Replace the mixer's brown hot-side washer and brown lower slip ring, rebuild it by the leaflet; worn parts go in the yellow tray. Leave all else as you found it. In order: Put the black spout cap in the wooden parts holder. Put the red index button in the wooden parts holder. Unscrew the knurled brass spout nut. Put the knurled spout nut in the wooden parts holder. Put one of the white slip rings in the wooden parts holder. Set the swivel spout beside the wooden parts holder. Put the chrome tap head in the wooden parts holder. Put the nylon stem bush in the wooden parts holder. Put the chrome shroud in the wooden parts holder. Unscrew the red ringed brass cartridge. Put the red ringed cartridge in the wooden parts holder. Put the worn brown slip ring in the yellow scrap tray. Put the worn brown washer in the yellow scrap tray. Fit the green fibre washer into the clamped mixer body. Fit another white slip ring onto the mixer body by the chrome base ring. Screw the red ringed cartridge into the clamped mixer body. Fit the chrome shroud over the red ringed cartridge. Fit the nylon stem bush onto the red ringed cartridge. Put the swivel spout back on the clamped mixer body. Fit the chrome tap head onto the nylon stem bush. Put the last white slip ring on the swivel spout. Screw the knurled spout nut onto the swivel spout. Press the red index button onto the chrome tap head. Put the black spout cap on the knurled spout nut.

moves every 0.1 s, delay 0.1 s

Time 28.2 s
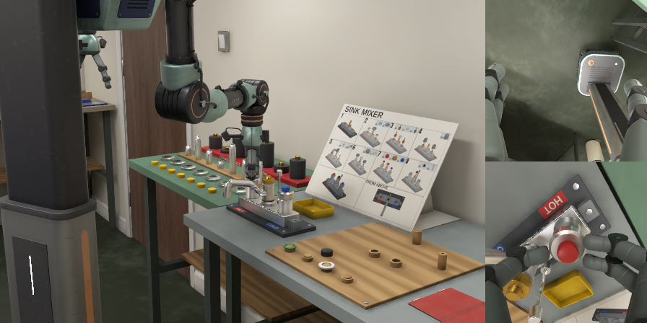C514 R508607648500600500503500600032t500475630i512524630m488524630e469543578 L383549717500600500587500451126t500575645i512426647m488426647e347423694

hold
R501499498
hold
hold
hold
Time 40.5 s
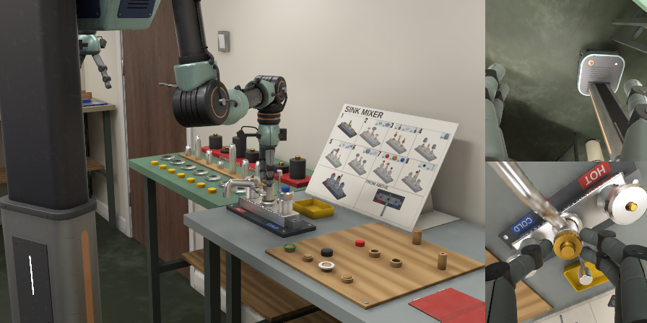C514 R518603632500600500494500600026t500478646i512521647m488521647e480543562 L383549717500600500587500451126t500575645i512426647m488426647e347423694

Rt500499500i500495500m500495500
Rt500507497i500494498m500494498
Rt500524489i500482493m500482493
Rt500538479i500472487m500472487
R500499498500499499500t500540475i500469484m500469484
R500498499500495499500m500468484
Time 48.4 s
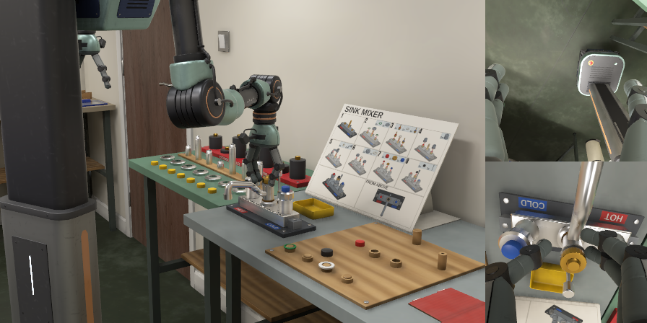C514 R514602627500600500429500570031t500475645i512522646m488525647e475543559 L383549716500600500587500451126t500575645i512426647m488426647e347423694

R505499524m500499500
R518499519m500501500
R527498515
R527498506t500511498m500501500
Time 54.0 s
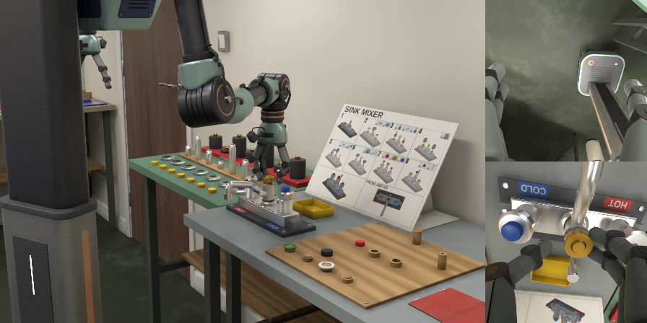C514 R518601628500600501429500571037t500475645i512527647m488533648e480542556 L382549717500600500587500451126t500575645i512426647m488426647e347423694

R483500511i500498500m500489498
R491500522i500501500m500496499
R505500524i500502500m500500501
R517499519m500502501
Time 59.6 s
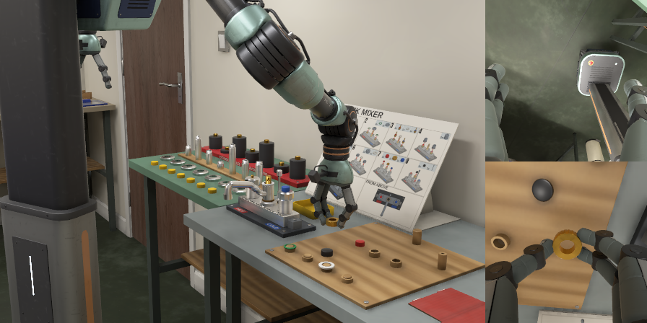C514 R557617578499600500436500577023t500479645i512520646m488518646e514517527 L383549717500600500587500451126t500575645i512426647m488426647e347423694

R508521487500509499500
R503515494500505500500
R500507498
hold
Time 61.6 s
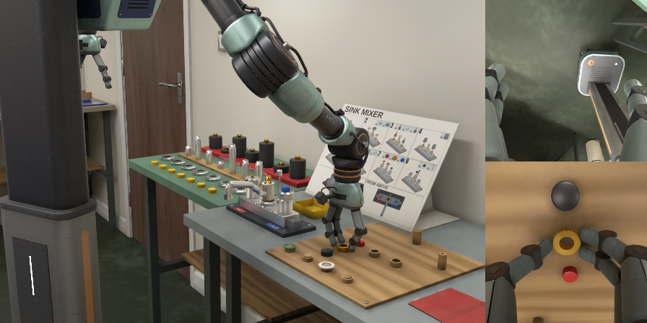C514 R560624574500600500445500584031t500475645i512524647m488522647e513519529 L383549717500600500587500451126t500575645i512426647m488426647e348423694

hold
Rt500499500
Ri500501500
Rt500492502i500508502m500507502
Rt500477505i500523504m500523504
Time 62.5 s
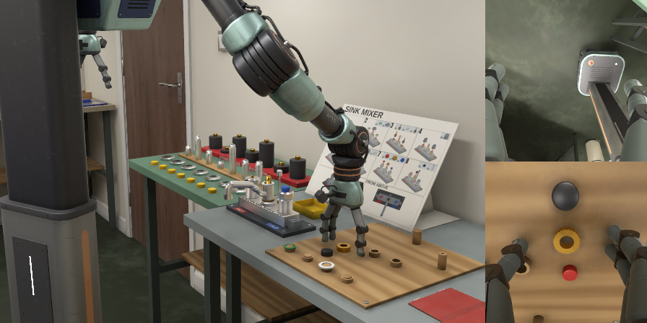C514 R560624574500600500445500584112t500436648i512565649m488565649e513519529 L383549717500600500587500451126t500575645i512426647m488426647e348423694

hold
hold
hold
R500491500t500504500i500496500m500496500
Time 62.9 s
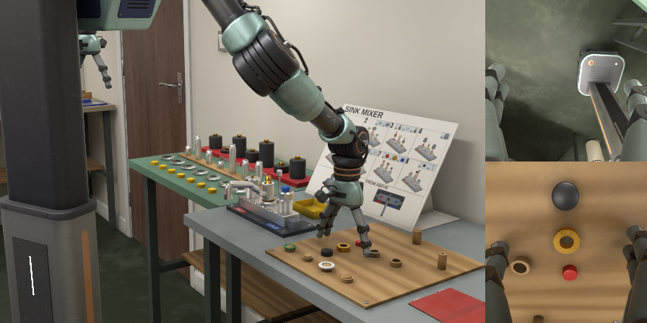C514 R560624574500600500445500584126t500425646i512574647m488574647e513519529 L383549717500600500587500451126t500575645i512426647m488426647e348423694

R498481502t500512500i500488500m500488500
R492471509t500512500
R486465517t500510499i500490499m500490499
R481465525t500507499i500490499m500490499
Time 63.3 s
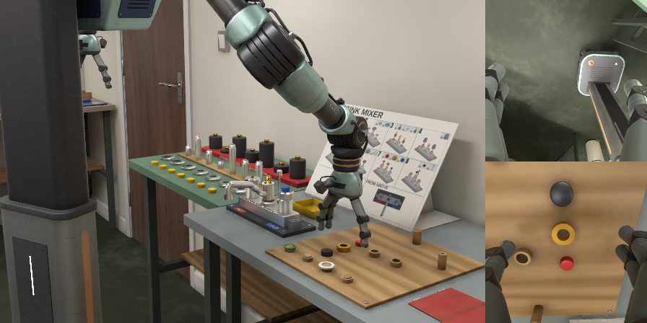C514 R558615576500600500445500584108t500437646i512562647m488562647e517512524 L383549717500600500587500451126t500575645i512426647m488426647e348423694

R477467532t500505500i500489500m500490500
R474470536t500505500i500488500m500489500
R473473538t500506500i500488497m500488498
R472477539t500508500i500488494m500489495
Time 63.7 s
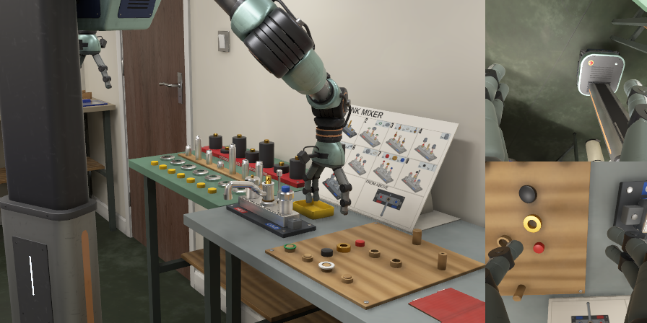C514 R548602590500600500445500584088t500444646i512549647m488550647e517512525 L383549717500600500587500451126t500575645i512426647m488426647e348423694

R471480539t500509500i500487487m500488488
R470484540t500509499i500488487m500488486
R469487542t500509495i500497493m500491489
R469492543t500509491i500497496m500496495
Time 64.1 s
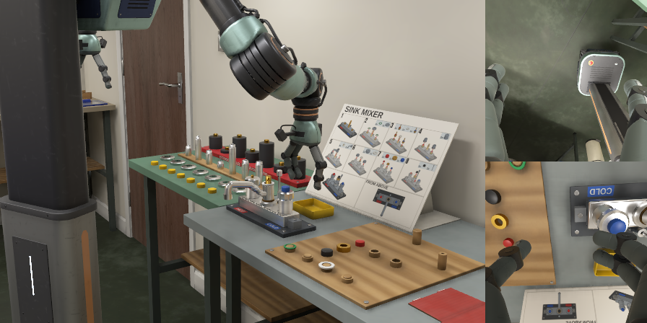C514 R536594608500600500445500584061t500454645i512532633m488533634e506528536 L383549717500600500587500451126t500575645i512426647m488426647e348423694

R470497542t500510488i500498498m500498499
R470501541t500510492i500499498m500500499
R472506538t500504501i500497498m500497499
R478513529t500498501i500499500m500499500
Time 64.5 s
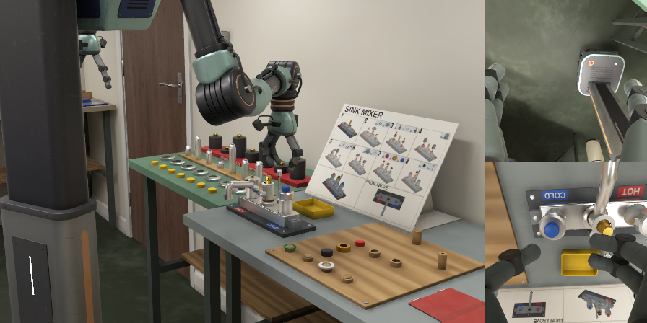C514 R523593626500600500445500584046t500467633i512530631m488530630e487541556 L383549717500600500587500451126t500575645i512426647m488426647e348423694

R486518518t500500495
R494518507t500502494
R499516501t500500499i500499500m500499500
R501509498t500503500i500496499m500497499
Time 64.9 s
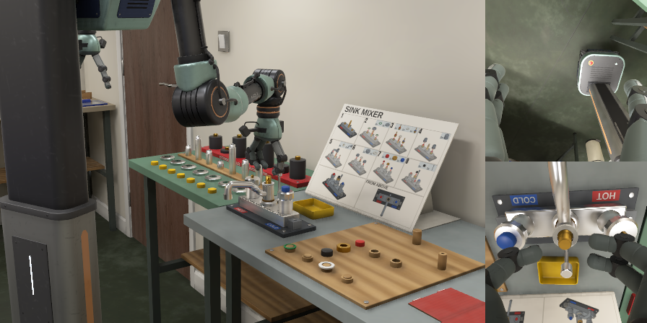C514 R518600633500600500445500584044t500468630i512530631m488529631e480543563 L383549717500600500587500451126t500575645i512426647m488426647e347423694

Rt500500499i500499500m500499500
R500500499t500504497i500498499m500498499
Rt500501498i500502500m500502500
R500500499
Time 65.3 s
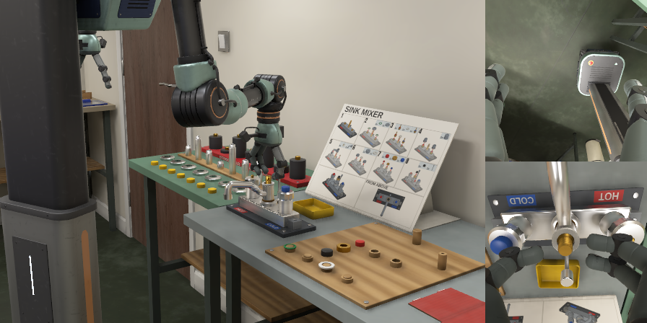C514 R518602633500600500445500584040t500470629i512527630m488527630e480543563 L383549717500600500587500451126t500575645i512426647m488426647e347423694

R500504499
R500510498t500499501
R500511499
R500510499
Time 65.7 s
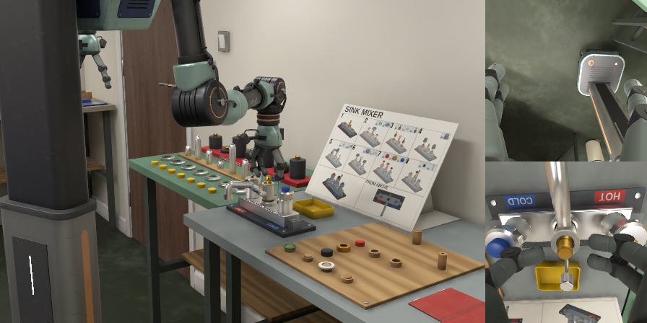C514 R518605633500600500445500584043t500469629i512529630m488529630e480543563 L383549717500600500587500451126t500575645i512426647m488426647e347423694

hold
hold
hold
Rt500506500i500495501m500496501
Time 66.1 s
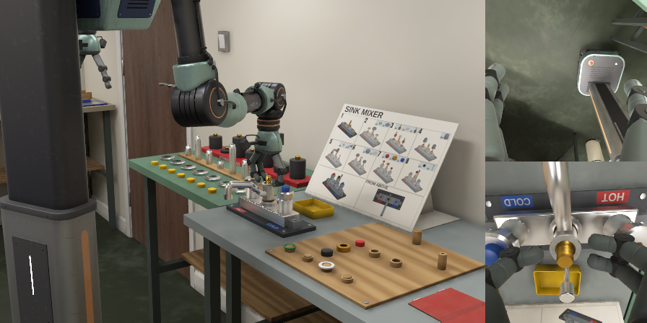C514 R518607633500600500445500584043t500469630i512529630m488529630e480543563 L383549717500600500587500451126t500575645i512426647m488426647e347423694

hold
Ri500495500m500495500
Rt500503500i500495500m500495500
Ri500495500m500495500
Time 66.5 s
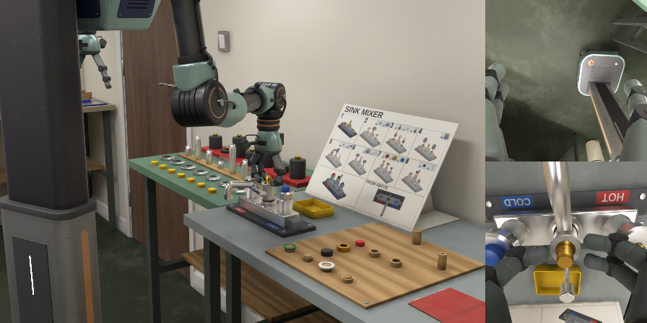C514 R518607633500600500445500584032t500475630i512524631m488524631e480543563 L383549717500600500587500451126t500575645i512426647m488426647e347423694

Rt500502500i500495500m500495500
Rt500503500i500495500m500495500
Rt500504500i500495500m500495500
Rt500499500i500499500m500499500
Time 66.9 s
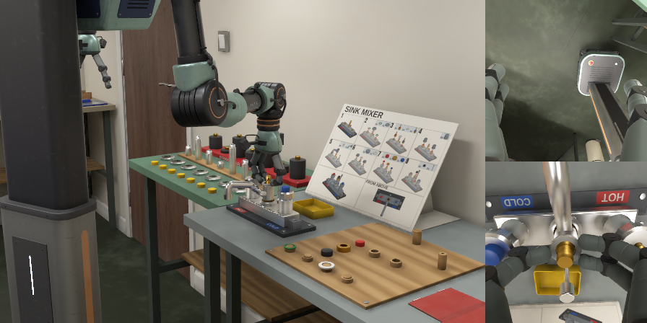C514 R518607633500600500445500584025t500477630i512519631m488519631e480543563 L383549717500600500587500451126t500575645i512426647m488426647e347423694

Rt500502498i500498498m500497498
Rt500505497i500495497m500495497
R500500499t500508496i500494497m500494497
R500497499
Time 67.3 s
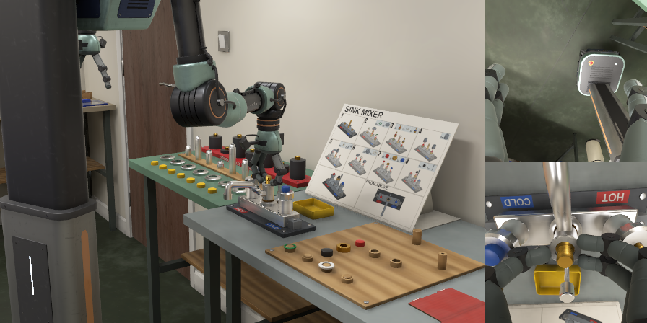C514 R518607633500600500445500584025t500476630i512518631m488519631e480543563 L383549717500600500587500451126t500575645i512426647m488426647e347423694

R500493499t500509496i500493497m500493497
R500486499
R500480499
R500478497
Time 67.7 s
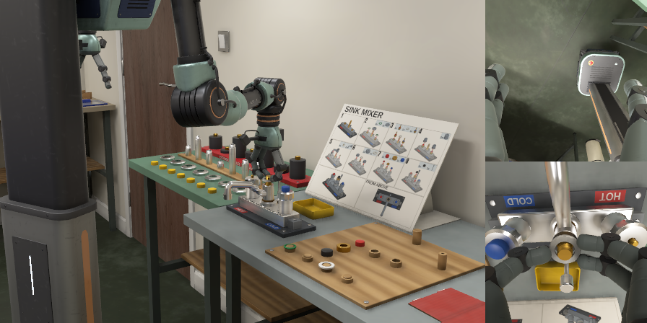C514 R518602633500600500445500584025t500476630i512518631m488519631e480543562 L383549717500600500587500451126t500575645i512426647m488426647e347423694

R501481492
R504487482
R508495468
R512501456
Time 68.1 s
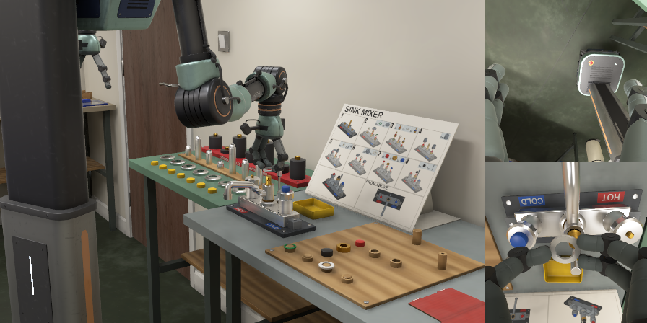C514 R520596626500600500445500584025t500476630i512518631m488519631e484541554 L383549717500600500587500451126t500575645i512426647m488426647e347423694

R513507449
R514512447
R513515447
R513516448
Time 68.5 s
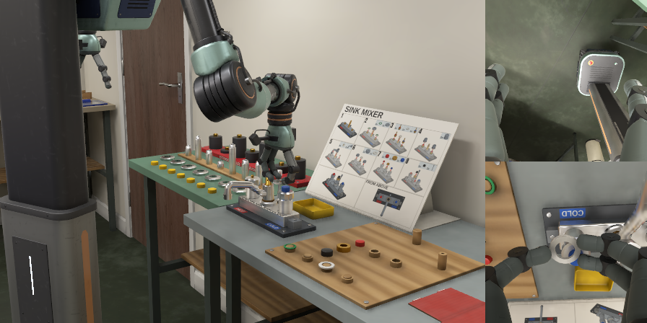C514 R526601604500600500445500584025t500476630i512518631m488519631e497529531 L383549717500600500587500451126t500575645i512426647m488426647e347423694

R512517450
R513519449
R513519450
R513521449
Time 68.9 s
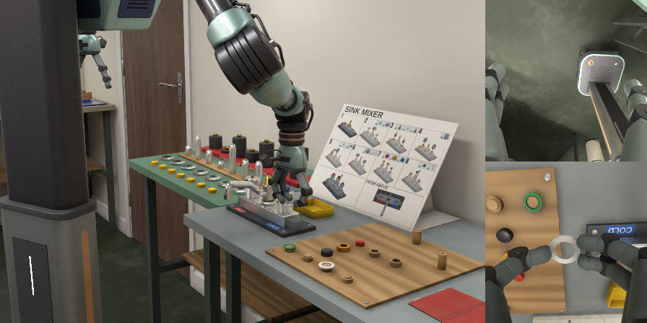C514 R532609583500600500445500584025t500476630i512518631m488519631e507513517 L383549717500600500587500451126t500575645i512426647m488426647e348423694

R512522451
R510523456
R509524461
R506522471
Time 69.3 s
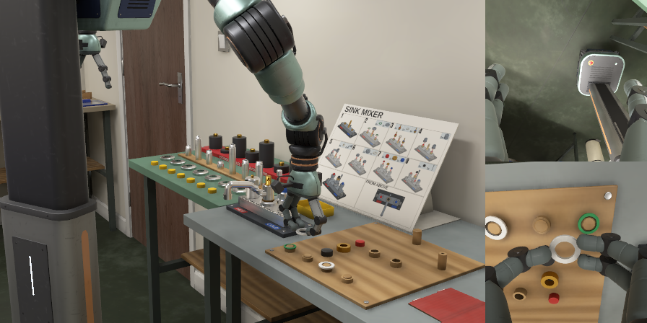C514 R537619564500600500445500584025t500476630i512518631m488519631e509507513 L383549717500600500587500451126t500575645i512426647m488426647e348423694

R503519483
R501512493
hold
hold
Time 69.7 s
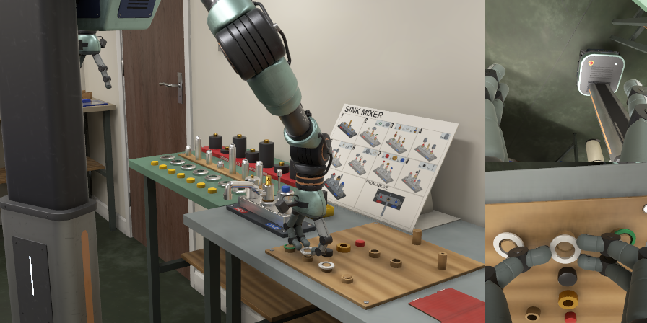C514 R538625560500600500445500584025t500476630i512518631m488519631e506510513 L383549717500600500587500451126t500575645i512426647m488426647e348423694

R499499500
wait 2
R498499499
R498500499
R498503499i500494498m500492496
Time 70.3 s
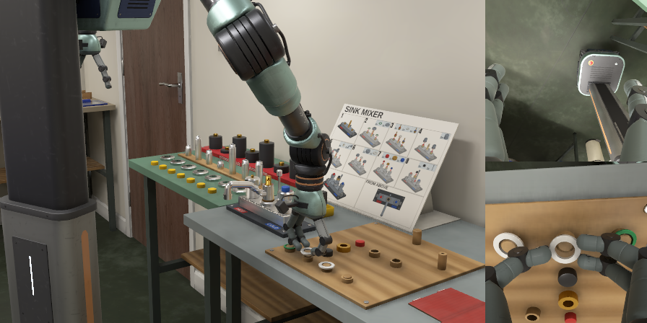C514 R537625560500600500445500584025t500476630i512518631m488519631e505510513 L383549717500600500587500451126t500575645i512426647m488426647e348423694

R499505500
R499505499
R499503499
hold
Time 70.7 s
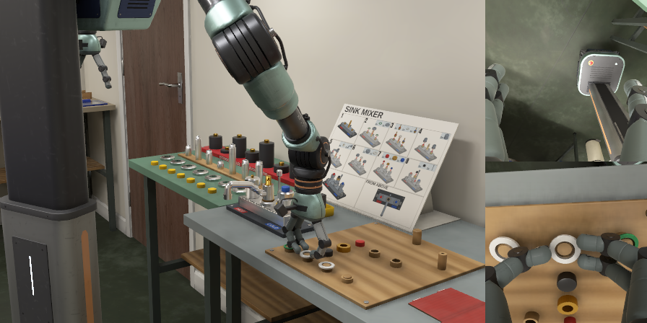C514 R537627559500600500445500584025t500476630i512518631m488519631e504512514 L383549717500600500587500451126t500575645i512426647m488426647e348423694

R500500500
hold
hold
Rt500505498i500497499m500496498
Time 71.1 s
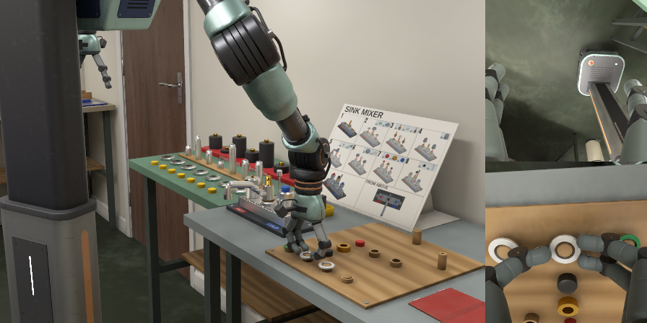C514 R537627560500600500445500584025t500477630i512518631m488519631e504513514 L383549717500600500587500451126t500575645i512426647m488426647e348423694

Rt500501500i500499500m500499500
Rt500498500i500502500m500502500
Rt500497500i500503500m500503500
R499499499t500495500i500505500m500505500
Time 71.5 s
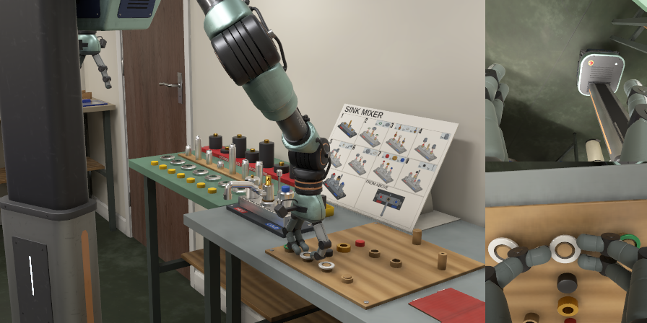C514 R537627560500600500445500584026t500476630i512519631m488520631e504513514 L383549717500600500587500451126t500575645i512426647m488426647e348423694

R499497499t500494500i500509500m500508500
R500491499t500496500
R500485499
R499483499
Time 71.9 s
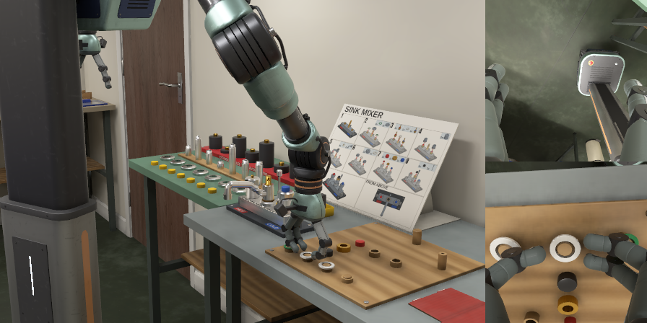C514 R537625560500600500445500584040t500470630i512527631m488527631e506509513 L383549717500600500587500451126t500575645i512426647m488426647e348423694

R499485500
Rt500501500
R499497499
hold
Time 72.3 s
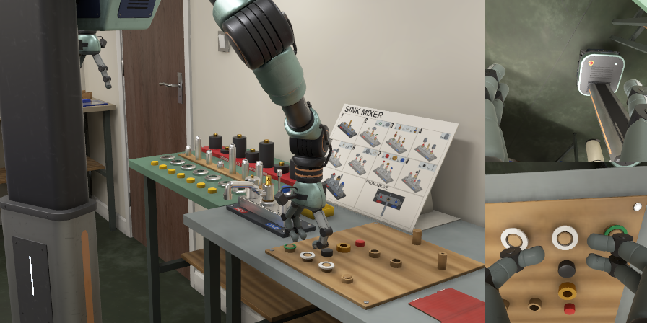C514 R537620560500600500445500584041t500470630i512528631m488528631e509505511 L383549717500600500587500451126t500575645i512426647m488426647e348423694

hold
hold
Rt500495505i500506505m500506505
Rt500483513i500519514m500520514
Rt500469516i500535515m500535515
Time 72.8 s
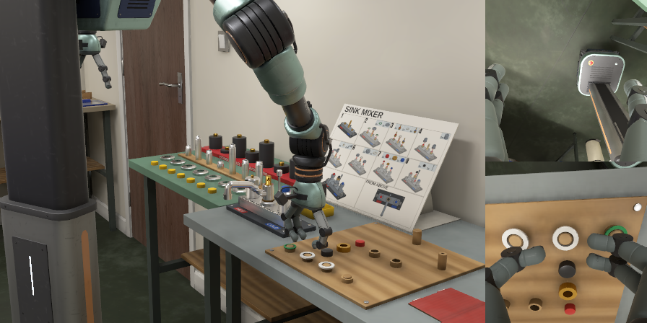C514 R537620560500600500445500584047t500468633i512532634m488532634e509505511 L383549717500600500587500451126t500575645i512426647m488426647e348423694

Rt500463510i500537509m500537509
Rt500475503
Rt500485499i500512500m500512500
Ri500504500m500504500
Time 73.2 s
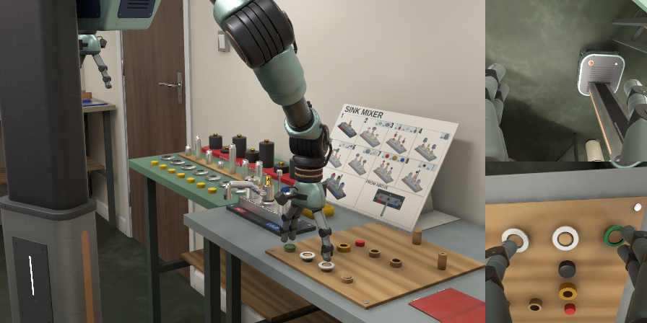C514 R537620560500600500445500584125t500430646i512572647m488572647e509505511 L383549717500600500587500451126t500575645i512426647m488426647e348423694

Ri500501500
R500498500t500504500i500496500m500495500
R499491502t500512500i500488500m500488500
R496483505t500512500m500489500
R490476515t500510499i500490499m500490499
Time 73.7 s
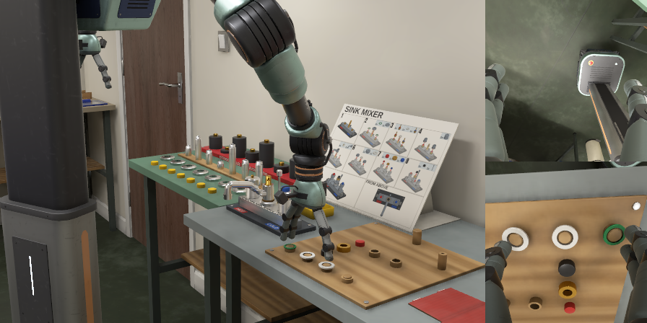C514 R537618560500600500445500584115t500434646i512566647m488565647e512502511 L383549717500600500587500451126t500575645i512426647m488426647e348423694

R484472526t500506499i500490499m500489499
R480472535t500505500i500489500m500489500
R478474539t500505500i500488500m500488500
R477475541t500506500i500488500m500487500
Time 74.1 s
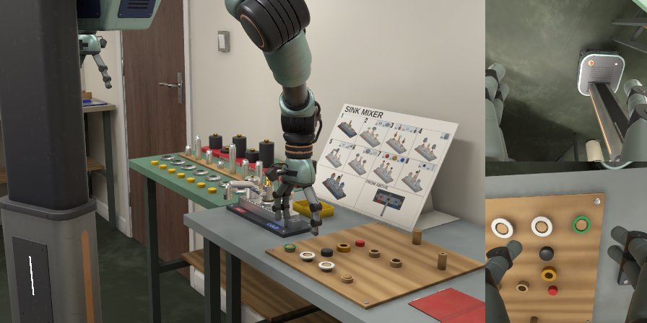C514 R530607572500600500445500584093t500442646i512553647m488552647e514500512 L383549717500600500587500451126t500575645i512426647m488426647e348423694

R476477541t500508500i500488500m500488500
R475478543t500508500i500488500m500488500
R475480543t500509500i500488500m500488500
R475481544t500509500i500488500m500488500
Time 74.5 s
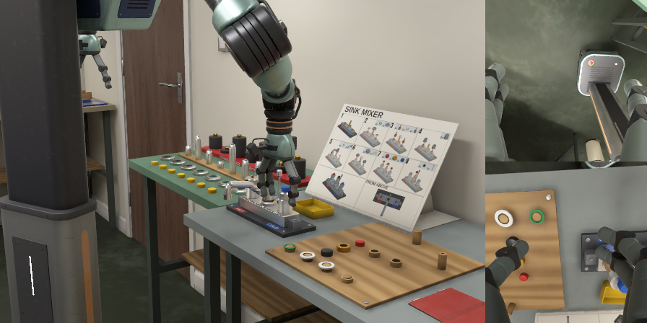C514 R520597590500600500445500584070t500451646i512539647m488538647e502517518 L383549717500600500587500451126t500575645i512426647m488426647e348423694

R475483544t500509500i500488500m500488500
R474486545t500510500i500495500m500495500
R474489544t500512500i500495500m500495500
R477495538t500512500i500496500
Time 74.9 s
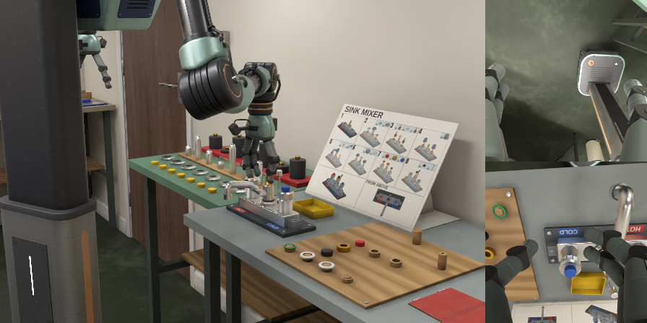C514 R510591610500600500445500584047t500463646i512528647m488527647e478538538 L383549717500600500587500451126t500575645i512426647m488426647e348423694

R481501532t500501500i500498500m500498500
R488507520t500504499i500494499m500495499
R494510510t500502500i500499500m500499500
R498508502t500508499i500496499m500496499
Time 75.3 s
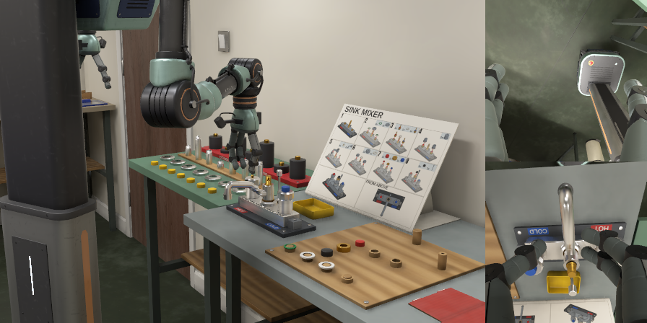C514 R502592622500600500445500584036t500470645i512523646m488523646e464542552 L382549717500600500587500451126t500575645i512426647m488426647e347423694

Rt500502500i500501500m500502500
Rt500503500i500499500m500499500
Ri500502501m500502501
R500499499t500501500
